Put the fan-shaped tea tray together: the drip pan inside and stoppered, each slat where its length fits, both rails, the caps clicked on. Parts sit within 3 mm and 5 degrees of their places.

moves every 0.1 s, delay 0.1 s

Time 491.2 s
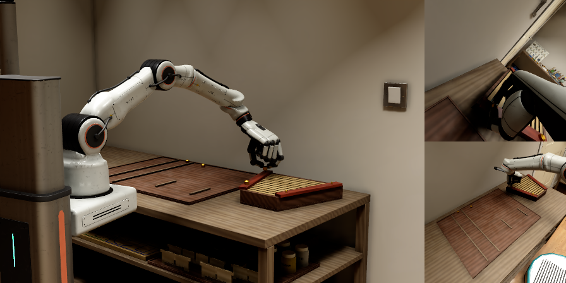C510 R553622822500600500590500456002t524549655i526581657m509564589r486561579l469559572e456527757

hold
R500499499
R501500499
hold
R501501499
hold
R499500500
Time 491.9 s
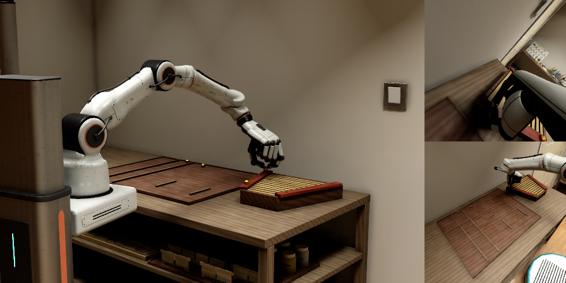C510 R553622822500600500590500456002t524549655i526581657m509564589r486561579l469559572e456528757

R498499500
R498499499
R498500498
R499501498
R500501498
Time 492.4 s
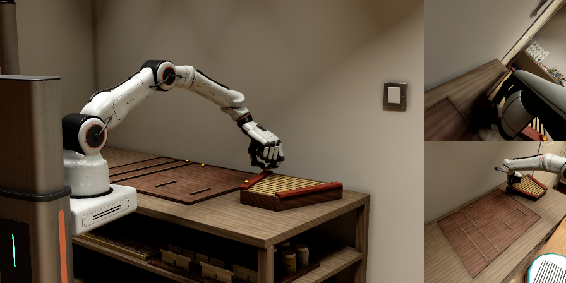C510 R553623822500600500590500456002t525549655i526581657m509564589r486561579l469559572e456528757

R500502499
hold
R499501500
hold
hold
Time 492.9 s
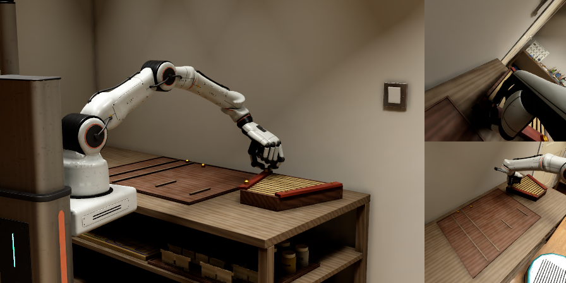C510 R553624821500600500590500456002t524549655i526581657m509564589r486561579l469559572e456528757

hold
hold
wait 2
R499502499t502510495i501492496m500499502r500500501l501499501
R499504499t503517492i503486493m500499503r500500502l501499502
R499506499t504522489i504481490m500500502r500500501
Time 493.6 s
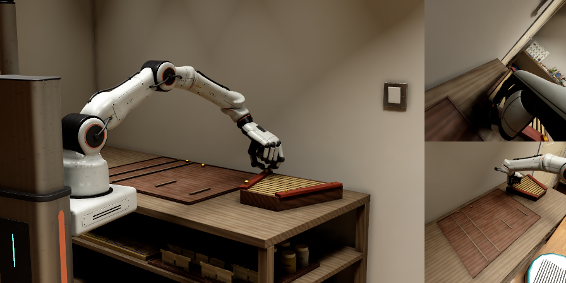C510 R553624822500600500590500456002t524549655i526581657m510564589r486561580l469559572e456528757

R499508500m500501500l500501500
R498510500m500501498r500501498
R498512499
R498514499t503521490i504480489l500500499
R499516499
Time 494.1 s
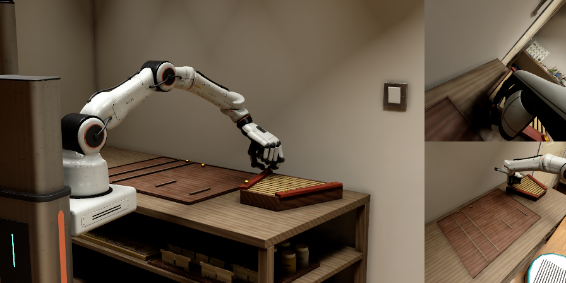C510 R553624822501600501590500456002t524549654i526581656m510564589r486561580l469560573e456529757

R499518499
R499520500
R499522500
R498524500
R501501501500500500500
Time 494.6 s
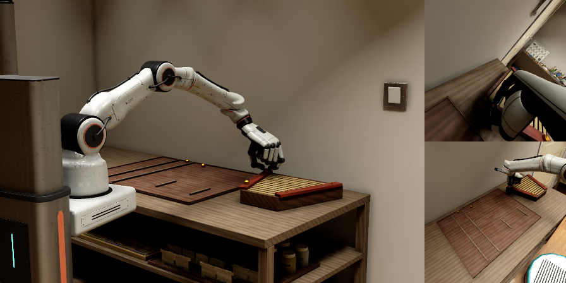C510 R554625821501600502590500456003t524548653i527581655m510564589r486561579l468560572e457529757

hold
hold
hold
hold
hold
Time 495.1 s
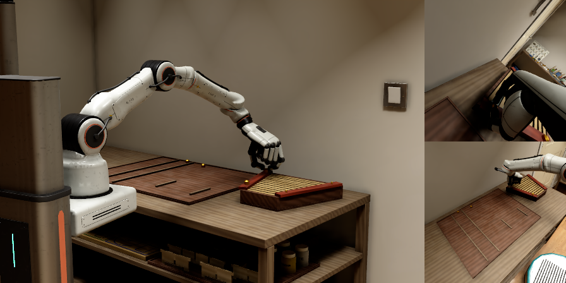C510 R554624822501600502589500455002t523549655i527580657m510564589r486561579l468560572e456528757

R500499499500500500500
hold
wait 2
R499499499
hold
hold
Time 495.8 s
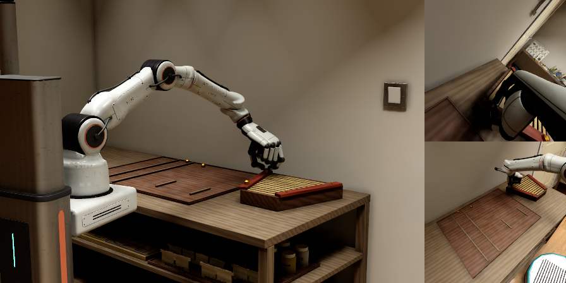C510 R554624821501600502589500455002t523549655i527580657m510564589r486561579l468560572e456527757

hold
R500499499
Rt502512495i501489494
Rt500501500i500499500
Rt500499500i500501500
Rt500498500i500502500
Rt500497500i500503500
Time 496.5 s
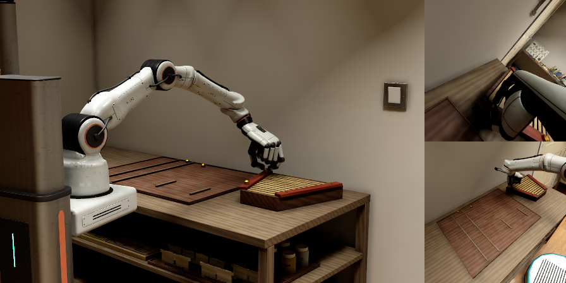C510 R554624821501600502589500455002t523548655i527580657m510564589r486561579l468560572e456527757

Rt500497500i500504500
Rt501493500i499508500m500499505r500499502l500499502
Rt501496499m500498510r500497509l501497507
Rt501498499m499497511r500499507l501498505
Rt501501500i499501499m499500508r500499504l501498507
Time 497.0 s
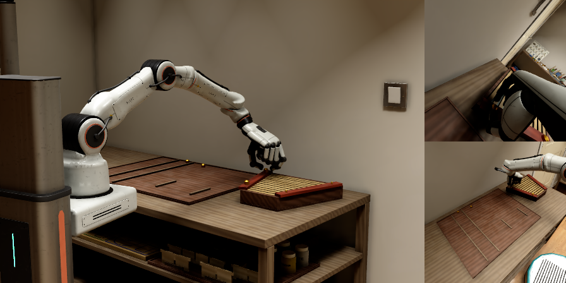C510 R554624821501600502589500455012t524542655i526589657m509562597r486559585l469557577e456528757

Rm500500506r500497505l500500504
Rr500497505l500500504
Rm500500503l501500502
R500497500r500501502l501500502
R500493501r500501502l501499501
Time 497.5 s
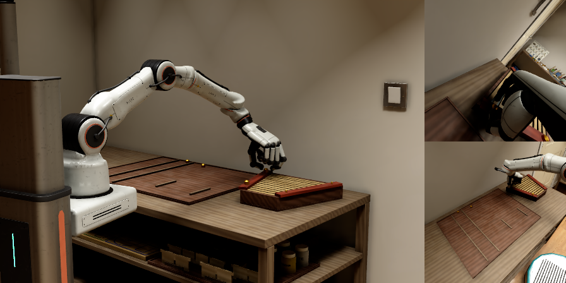C510 R554624821501600502589500455011t524543655i525590656m509562605r486556592l469556583e456528757

R500487501499500501500l501499501
R500485500498500501500
R500487499l500500501
R499492499
hold
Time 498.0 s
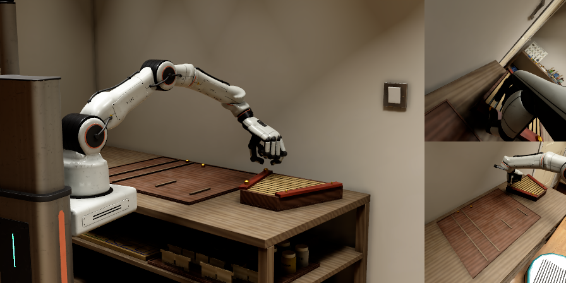C510 R554619822500600500589500455012t524543655i525590656m509562605r486557593l470556584e456528757

hold
hold
B501503500
B503512500
B506526500
B509540500
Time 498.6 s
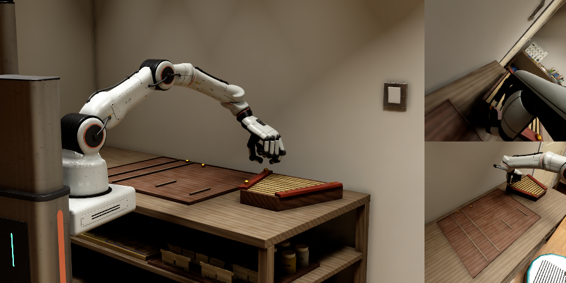C510 R552618824500600500589500455012t524543655i525590656m509562605r486557593l469556585e455527758

B512550500
B513555500
B514558500
B513555501
B512548501
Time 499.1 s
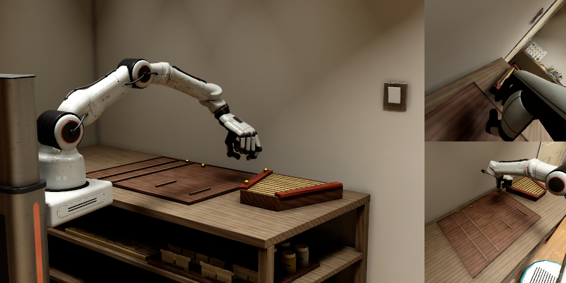C510 R529618844500600500589500455012t524543655i525590656m509562605r486557593l469556585e434527776

B509539500
B506526500
B503513500
hold
hold
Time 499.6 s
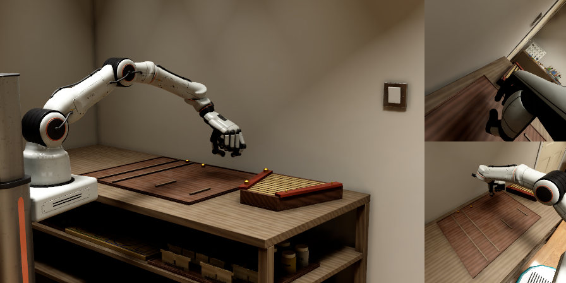C510 R517618855501600500589499455012t524543655i525590656m509562605r486557593l469556585e420527789

hold
hold
R496499504500498500500
R493499510500495500500
R488499521500490500500
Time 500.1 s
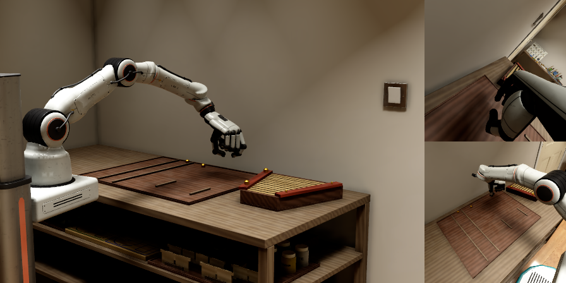C510 R517618855500600500590500456012t524543655i525590656m509562605r486557593l469556585e420527789

R484499529500486500500
R480499535500483500500
R478499538501482500500
R478499539501481500500
R478499540501481500500
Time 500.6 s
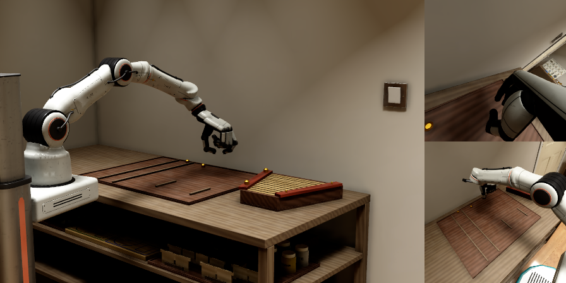C510 R508618873500600499599500485012t524543655i525590656m509562605r486557593l469556585e415527793

R478500540501481500500
R478502539501481500500
R479508538501482500500
R481516535502483500500
R485523528502487500500
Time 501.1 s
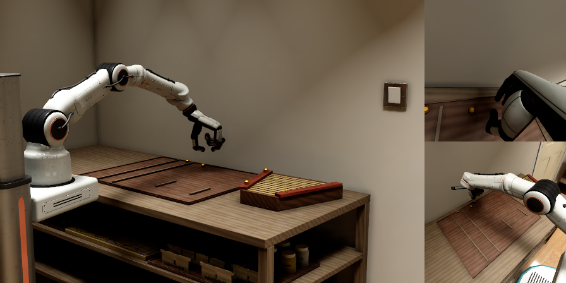C510 R497620893500600498599500517012t524543655i525590656m509562605r486557593l469556585e411532798

R489525519502491500500
R494520509501495501500
R498513503
hold
hold
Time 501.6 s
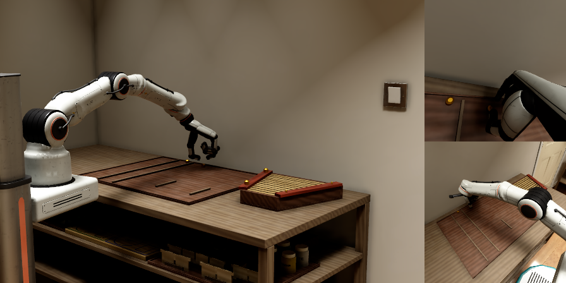C510 R492631903500600499595501532012t524543655i525590656m509562605r486557593l469556585e411540802

R500499499
hold
hold
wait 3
R501498498
hold
